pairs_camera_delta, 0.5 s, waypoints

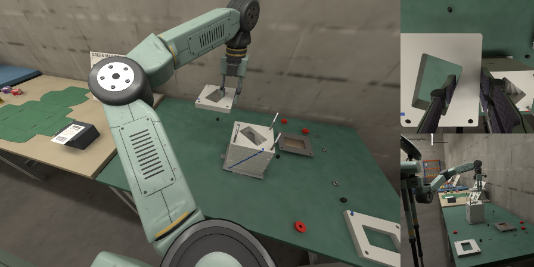R 113 -142 560, 1 71 70, 95 22 -23, 37. Base. Camera 570, 0 -70 -71

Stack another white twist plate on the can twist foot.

position x=+40 y=+1 z=-38 rotation rx=-0.2 ry=-31.0 rz=-30.9 grip=-37 | base forward=+0 left=+0 turn_left=+0.0
